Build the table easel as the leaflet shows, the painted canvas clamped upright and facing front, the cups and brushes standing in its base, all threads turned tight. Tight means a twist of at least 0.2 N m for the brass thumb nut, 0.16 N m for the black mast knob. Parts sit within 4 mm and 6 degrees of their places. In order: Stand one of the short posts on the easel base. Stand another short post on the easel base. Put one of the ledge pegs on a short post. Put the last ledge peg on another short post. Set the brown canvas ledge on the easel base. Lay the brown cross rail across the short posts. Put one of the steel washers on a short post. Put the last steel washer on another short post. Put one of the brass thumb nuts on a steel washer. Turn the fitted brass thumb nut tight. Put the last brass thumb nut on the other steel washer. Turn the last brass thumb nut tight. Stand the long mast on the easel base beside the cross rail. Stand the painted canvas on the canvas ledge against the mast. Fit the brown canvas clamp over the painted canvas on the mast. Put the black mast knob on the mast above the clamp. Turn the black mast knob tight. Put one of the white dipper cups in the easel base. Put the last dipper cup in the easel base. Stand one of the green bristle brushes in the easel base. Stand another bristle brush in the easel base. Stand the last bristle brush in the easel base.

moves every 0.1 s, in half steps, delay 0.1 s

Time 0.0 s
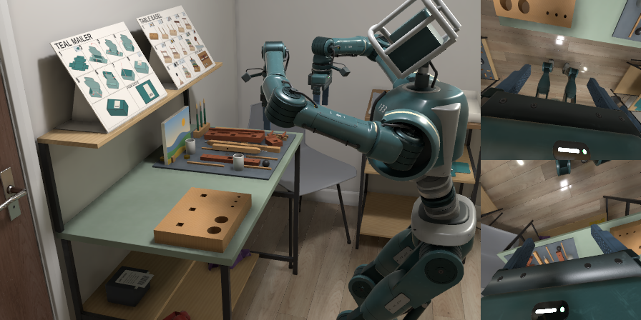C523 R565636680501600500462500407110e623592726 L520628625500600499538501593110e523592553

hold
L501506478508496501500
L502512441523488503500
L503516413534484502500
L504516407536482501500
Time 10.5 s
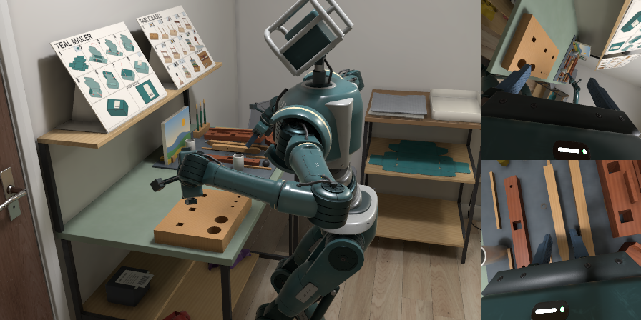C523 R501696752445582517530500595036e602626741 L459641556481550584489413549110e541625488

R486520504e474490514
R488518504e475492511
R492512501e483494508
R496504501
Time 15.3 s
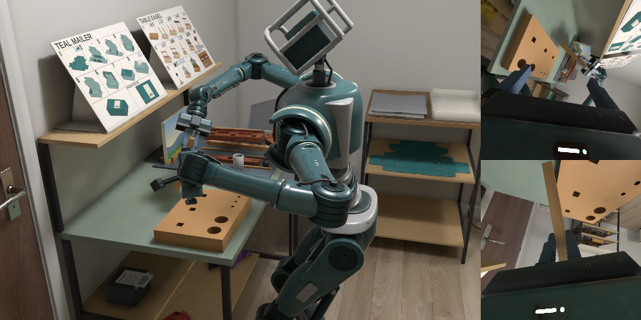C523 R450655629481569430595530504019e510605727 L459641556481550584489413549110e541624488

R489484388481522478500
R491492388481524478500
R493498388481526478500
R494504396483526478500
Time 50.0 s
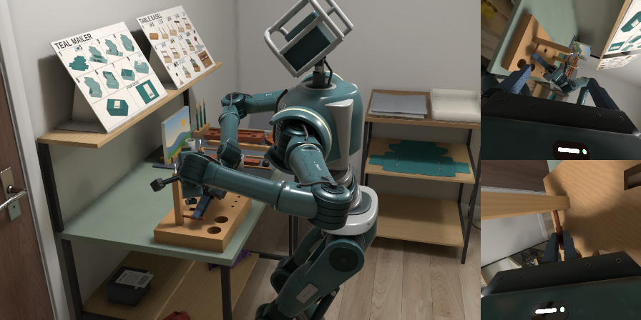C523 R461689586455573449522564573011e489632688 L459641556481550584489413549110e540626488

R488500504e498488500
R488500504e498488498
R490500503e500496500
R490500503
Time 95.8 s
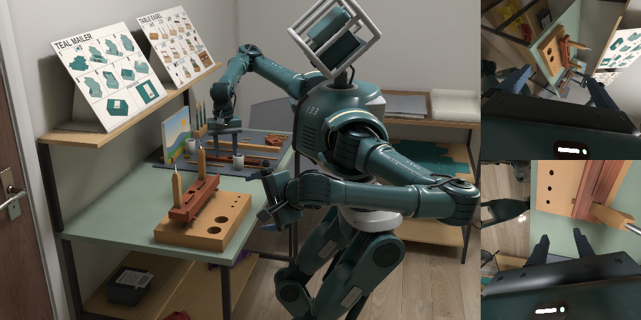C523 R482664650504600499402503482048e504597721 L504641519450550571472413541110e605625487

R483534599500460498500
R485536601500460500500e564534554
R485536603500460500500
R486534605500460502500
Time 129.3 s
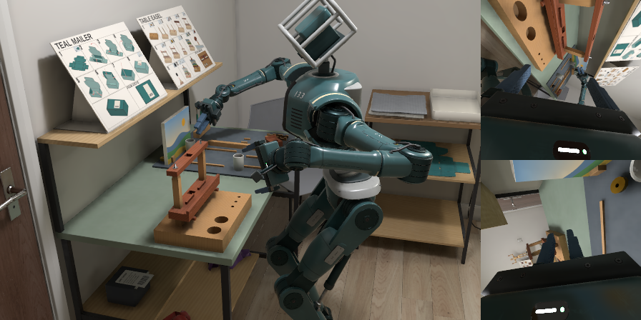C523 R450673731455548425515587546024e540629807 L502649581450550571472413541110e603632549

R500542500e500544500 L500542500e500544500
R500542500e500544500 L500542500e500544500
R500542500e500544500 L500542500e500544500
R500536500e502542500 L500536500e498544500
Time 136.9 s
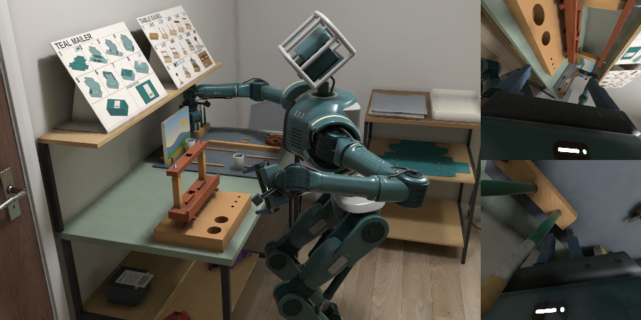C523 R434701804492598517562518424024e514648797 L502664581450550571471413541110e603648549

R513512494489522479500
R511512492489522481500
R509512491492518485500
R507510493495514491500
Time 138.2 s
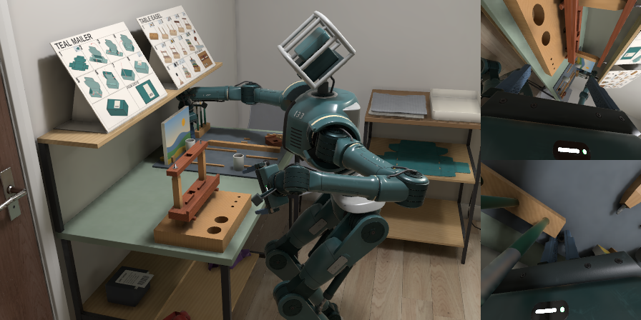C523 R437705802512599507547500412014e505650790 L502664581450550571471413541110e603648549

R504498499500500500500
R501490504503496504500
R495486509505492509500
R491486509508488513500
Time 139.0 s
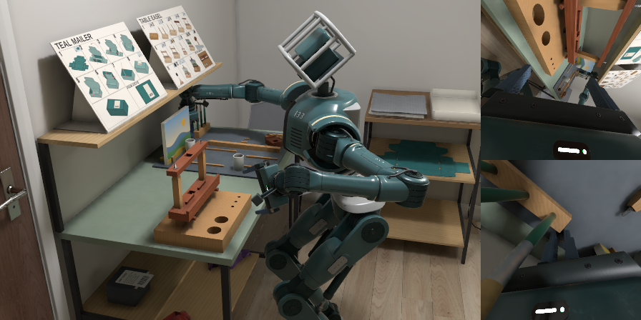C523 R435703803501599513555510417014e509649793 L502664581450550571471413541110e603648549

R498498502500498502500
hold
hold
hold
R494496503507490509500
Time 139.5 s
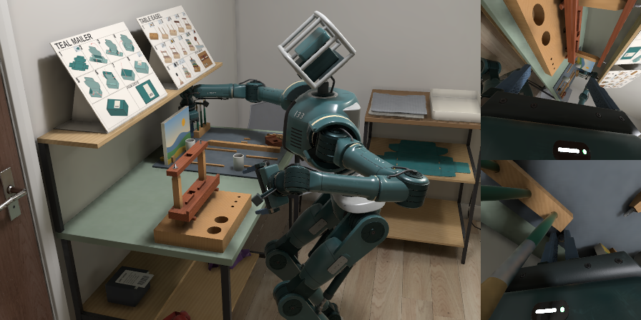C523 R435702804500599513556511418014e510649794 L502664581450550571471413541110e603648549

R486492504513480521500
R481488507516476526500
R479486509517474524500
R479484511519474522500
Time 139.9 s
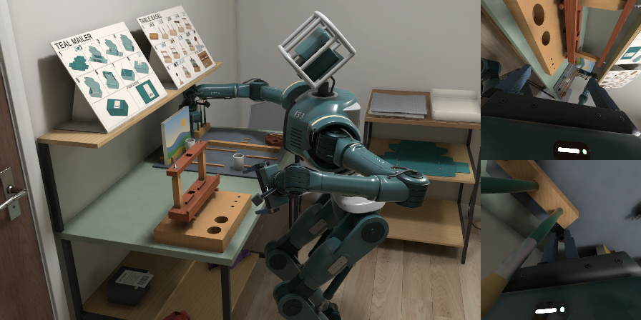C523 R432701804486597520563524426014e515648797 L502664581450550571471413541110e603648549

R483482510519474522500
R491482507518472518500
R500484500516472514500
R511488492511474509500
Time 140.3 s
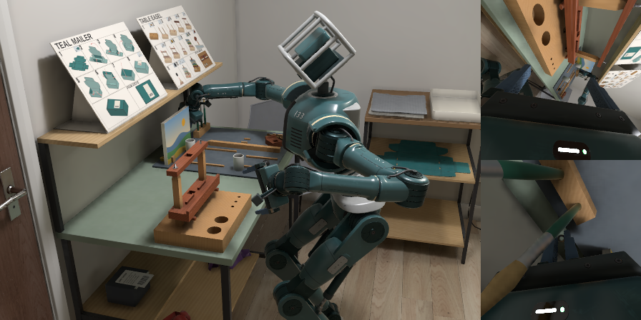C523 R429697806467590528571543444014e521648800 L502664581450550571471413541110e603648549

R522490487507476505500
R528494482502478502500
R532498480500482498500
R535500477499486496500
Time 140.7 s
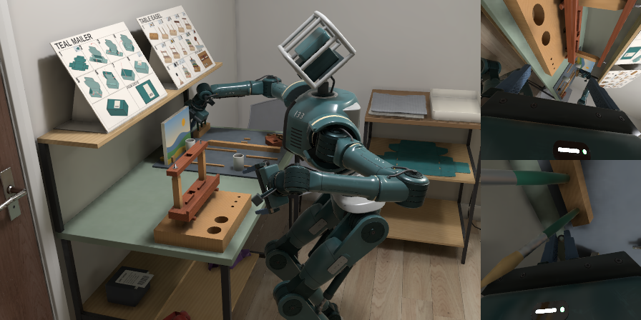C523 R433695804458587526578549461014e529646804 L502664581450550571471413541110e603648549

R541502476499490494500
R546504478497494492500
R546506480497498492500
R546506484497498492500
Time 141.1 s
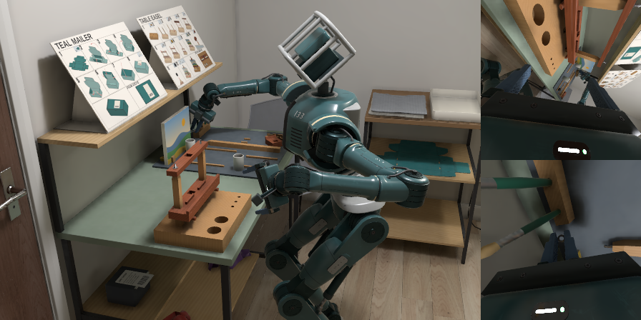C523 R441695799460589522582546467014e536645806 L502664581450550571471413541110e603648549

R549506486497500492500
R549504486497500492500
R549504486497500492500
R549502486497500492500
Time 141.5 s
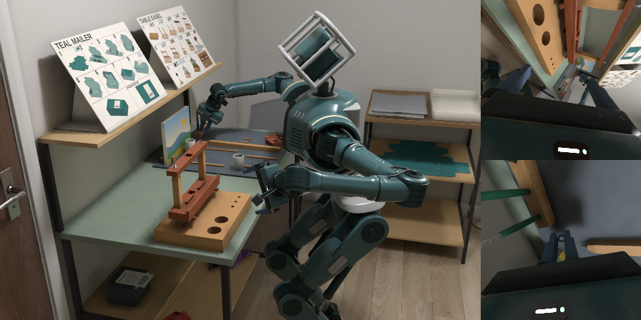C523 R451696795464591520585541466014e543643807 L502664581450550571471413541110e603648549

R546498482495496495500
R526480468494484499500
R506466453491470505500
R495468444489464509500
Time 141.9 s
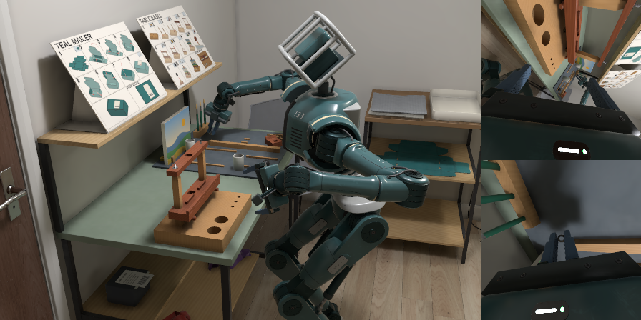C523 R460695791466593516588537469014e549641808 L502664581450550571471413541110e603648549

R494480440489464509500
R496486440489464509500e506504503
R496488440489464509500e504508503
R496490440489464511500
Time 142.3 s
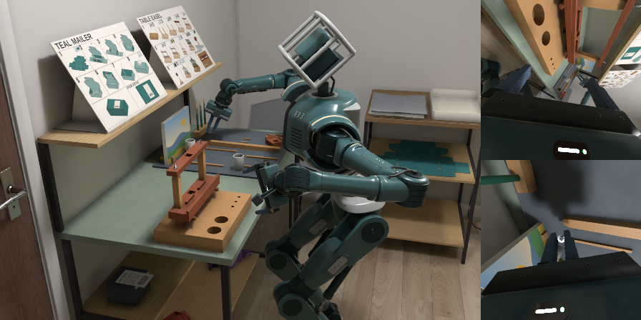C523 R459690778458591499590541490014e551641808 L502664581450550571471413541110e603648549

R498492440489464511500
R500492439489464509500
R500490439489464509500
R500490439489464511500
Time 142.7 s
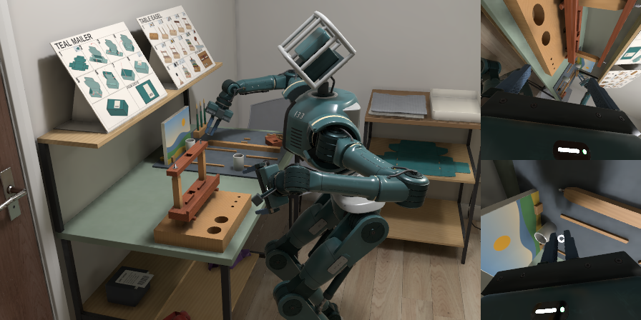C523 R459688766454587480587548510014e552642808 L502664581450550571471413541110e603648549

R502490439489464511500
R502490439489464511500
R503490443489466509500
R503494463493478507500
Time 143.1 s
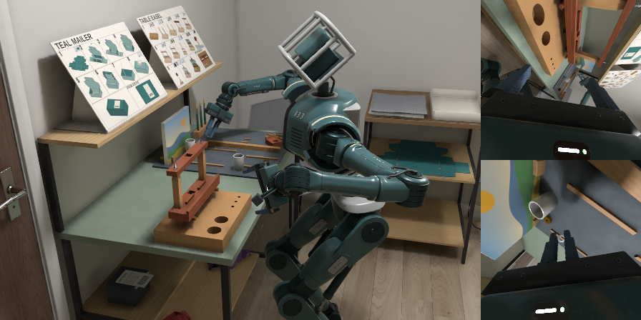C523 R459686753455581462578557528014e551642808 L502664581450550571471413541110e603648549

hold
hold
hold
R501494476497486504500
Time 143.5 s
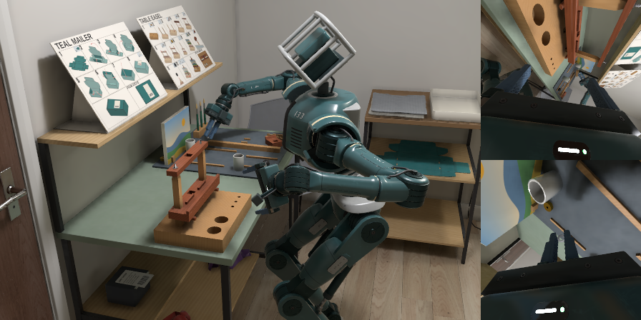C523 R459685748457578455573560533014e550642808 L502664581450550571471413541110e603648549

R503488449493470509500
R506486435493462511500
R506484435493462511500
R507480432493464509500
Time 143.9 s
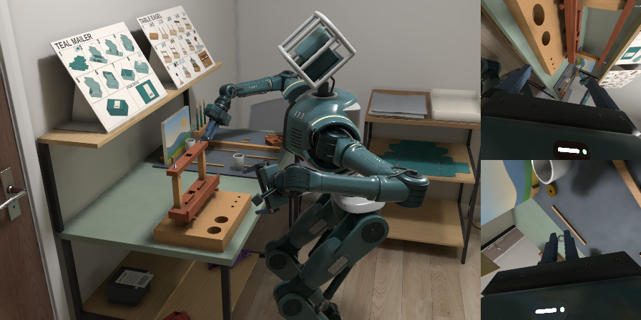C523 R460683739461574445563565543014e546643808 L502664581450550571471413541110e603648549

R507478430495464509500
R507476429499462510500
R506474425501462510500
R508470420503462510500
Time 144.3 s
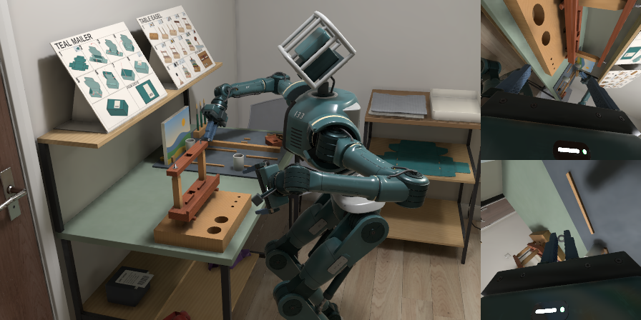C523 R461678725473570434545570556014e536644806 L502664581450550571471413541110e603648549

R507466418505462509500e422496472
R509464414509464507500e412490463
R509462412513466506500e411482451
R509458412515468508500
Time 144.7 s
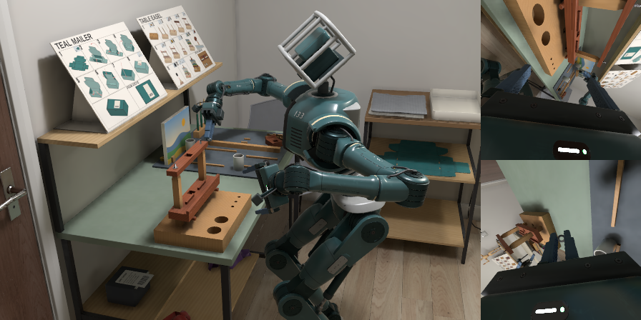C523 R463672707488572431523569568014e520644800 L502664581450550571471413541110e603648549

R507456412519468510500
R507456412521470509500
R505454413523472507500
R505454415525472509500
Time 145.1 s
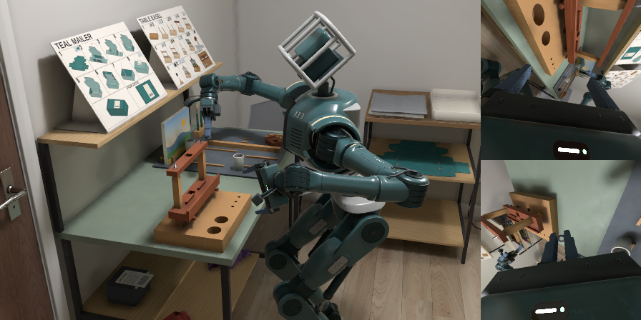C523 R464663689499580440501560580014e500637785 L502664581450550571471413541110e603648549

R505454417528474510500
R505456417528476512500
R507456418528478512500
R508458420530480514500
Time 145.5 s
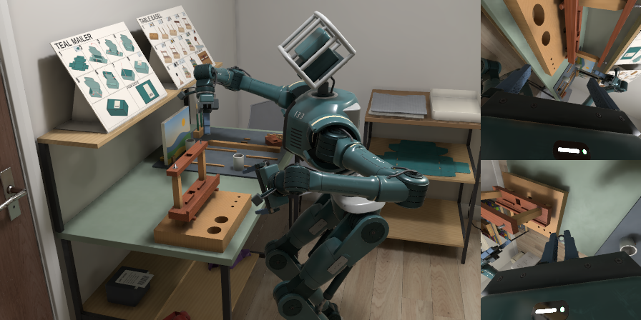C523 R465653671503591458481542589014e486625762 L502664581450550571471413541110e603648549

R508460420528480516500
R508464420528480516500
R506470425528482516500
R506484435524484515500
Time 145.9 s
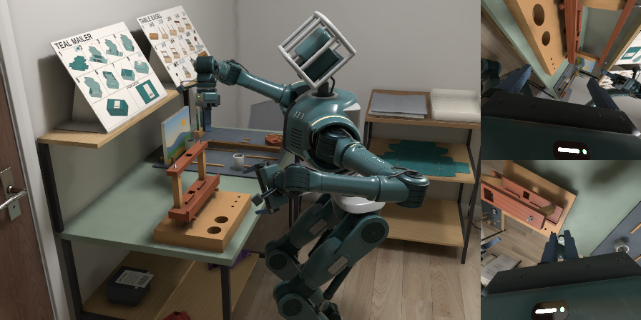C523 R466644654498598478464519591014e483613736 L502664581450550571471413541110e603648549

R503496447518488512500
R499502464511492509500
R499502478507494505500
R500502488504496501500
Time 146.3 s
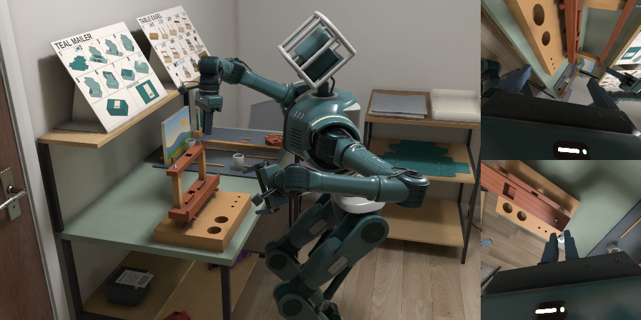C523 R466642642490599492455502589014e487607718 L502664581450550571471413541110e603648549

R499500494502498502500
hold
hold
hold
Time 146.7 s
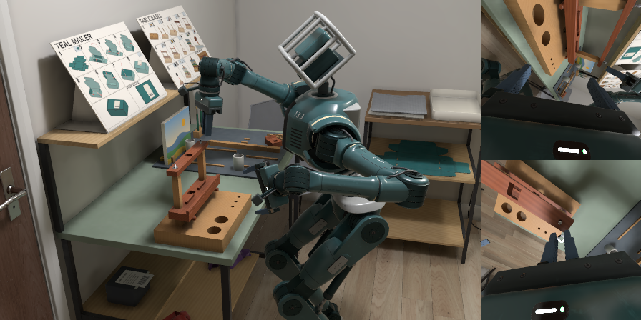C523 R466642641489599494453500588014e488607715 L502664581450550571471413541110e603648549

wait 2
R498500498
R494500497
R491500495500502502500
R489500493499502504500
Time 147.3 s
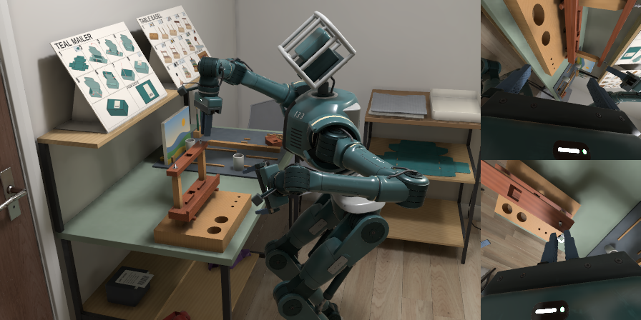C523 R465642640489599494453500588014e488607715 L502664581450550571471413541110e603648549

R489500493
R489500495498500502500
R489500495
R489500495498500502500
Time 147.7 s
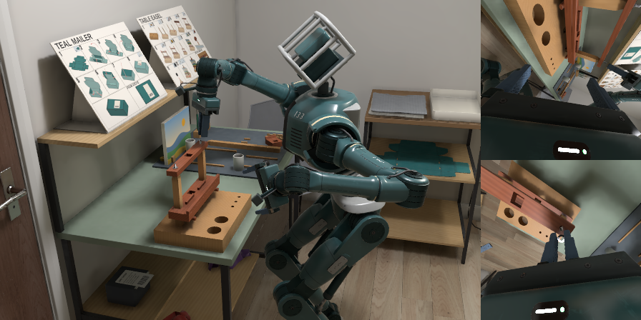C523 R463642639487599493454500589014e488607714 L502664581450550571471413541110e603648549

R489500495
R489500495499500504500
R491502495
R496506497
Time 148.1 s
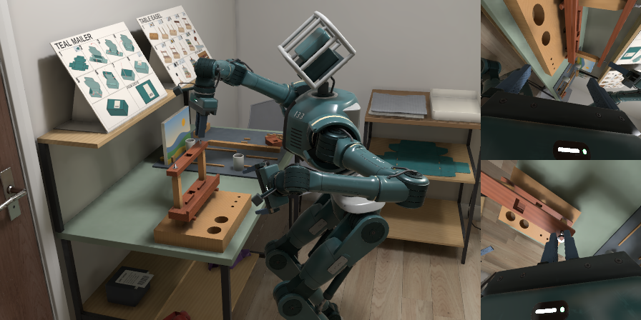C523 R461643638485599493454499589014e488607713 L502664581450550571471413541110e603648549

R498510498
R498510500
R498510500
R500512500
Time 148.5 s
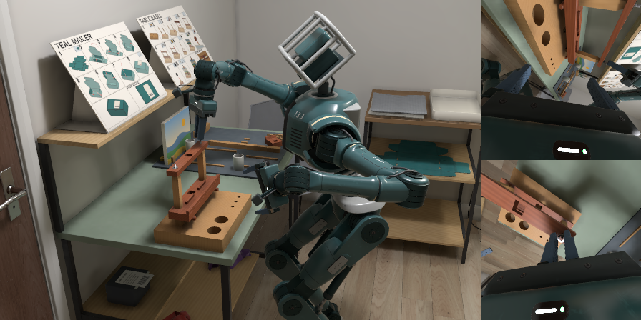C523 R460644638484599492454499589014e488608713 L502664581450550571471413541110e603648549

R500512500
R500510500
R500510500
R500512500
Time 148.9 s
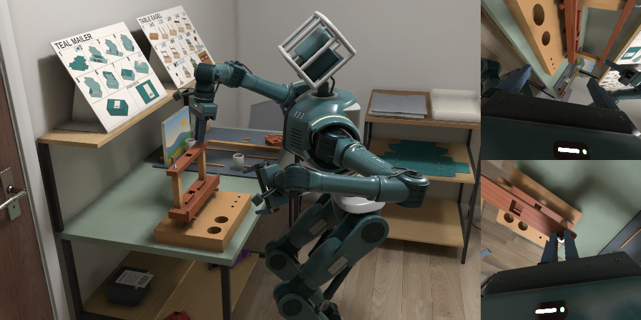C523 R460647638485599493454499589014e487609713 L502664581450550571471413541110e603648549

R498512500
R500512500
R500508500
R500500500
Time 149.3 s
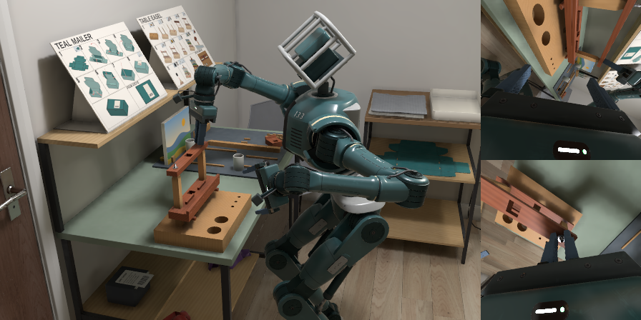C523 R460649638484598492454500589014e486610714 L502664581450550571471413541110e603648549

hold
hold
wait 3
R500500500500500500510
hold
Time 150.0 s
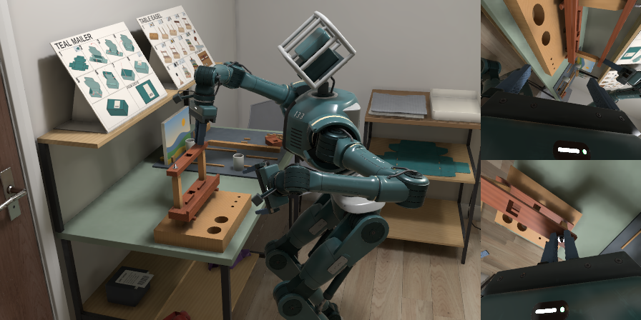C523 R460649638485599492454499589014e486610713 L502664581450550571471413541110e603648549

hold
hold
R502498500
R504486501
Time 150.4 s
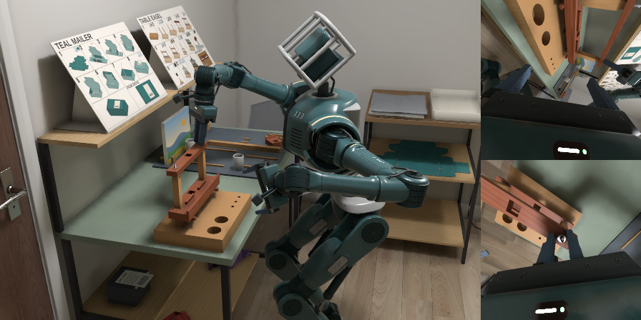C523 R460649638485599493454499589024e486610713 L502664581450550571471413541110e603648549

R504474501
R504468501
R504472501
R502484502
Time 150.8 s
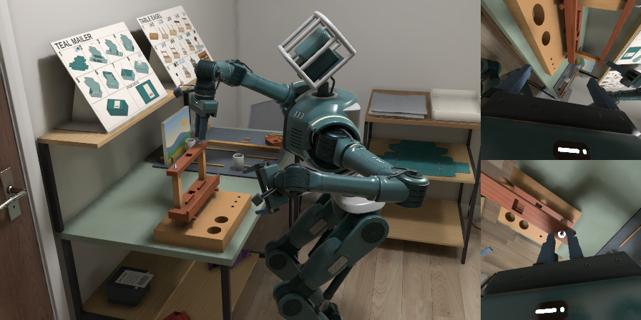C523 R461643638484598492454499589024e488608713 L502664581450550571471413541110e603648549

R502494500
hold
R500500500
R503500508498502500500 L495496509500502500460
R517500534485504496500 L479484541496514503460
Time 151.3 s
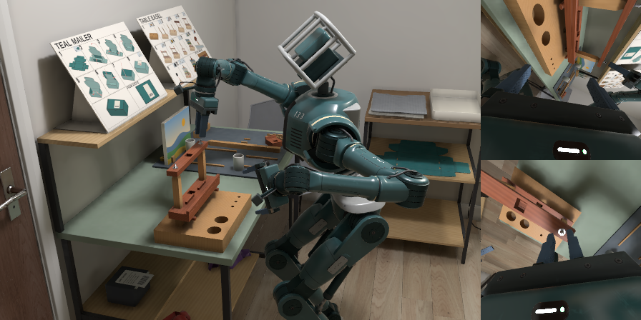C523 R461642638484599493454499589024e488607713 L502664581450550571471413541110e603648549

R530500563471508492500 L465470573492526503460
R535500580464510491500 L459462590488530504460
R537500580464510489500 L463458590486530504460
R538500576466510488500 L471456589484526502460
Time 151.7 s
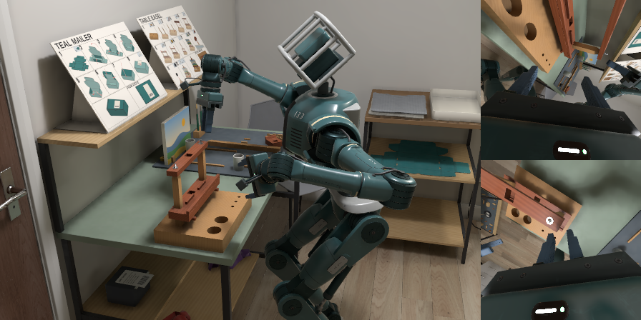C523 R467642649487596476459516589024e485610733 L496659594460553575480415549081e591646543

R538500578466510486500 L480454589482522500465
R539500580468508484500 L486454591480518501500
R539498580468508484500 L489458582480516501500
R538498578468508484500 L494474549
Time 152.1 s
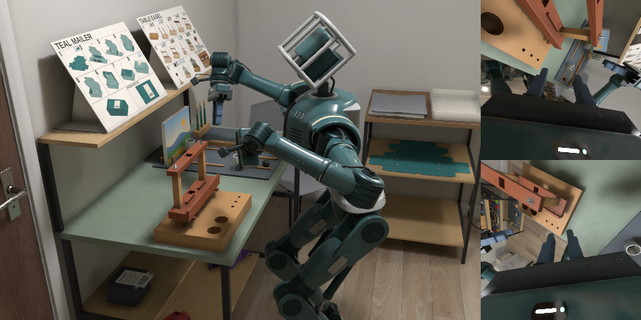C523 R475642665493588454467542585024e487619760 L491649613472563573490423563045e568642539

R538498578468508484500
R540498577467506482500 L500500498500500500500
R539498580467506482500 L500500498
R537496580467506480500
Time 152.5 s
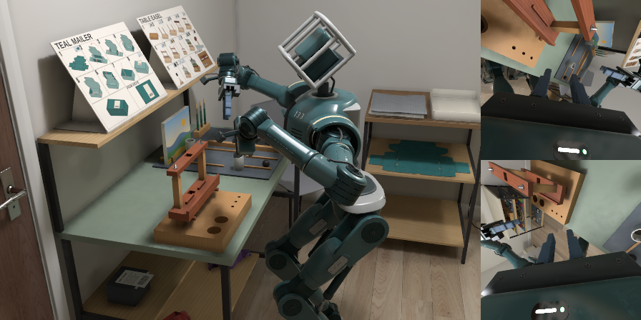C523 R483641681499575434478564573024e500632784 L490646619475566570493426567037e559639539

R539496580469504480500
R539496580469502480500
R536496572471502482500
R522496544483502490500
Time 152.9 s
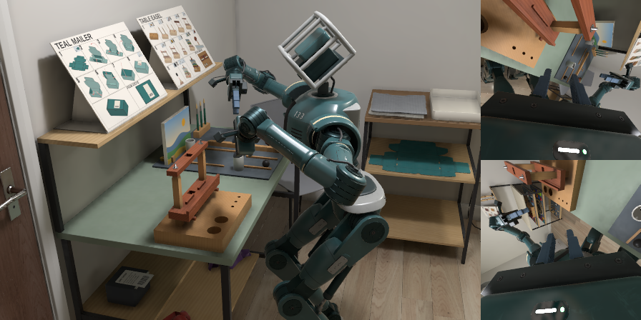C523 R491640698505557418491582557024e523641801 L490646619475567570493426567037e559639539

R508498513494500497500
hold
hold
hold
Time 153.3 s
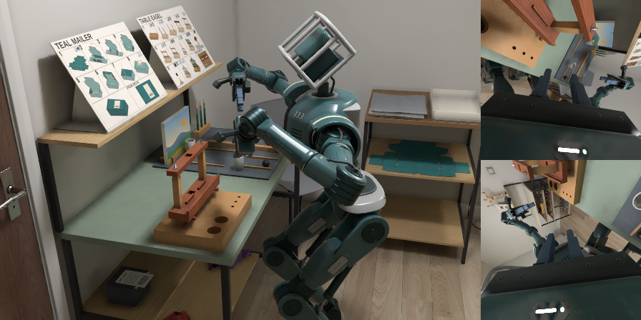C523 R494639704507550414495587550024e534642805 L490646619475567570493426567037e559639539

B500497496
B501491489
B502485482
B502479476
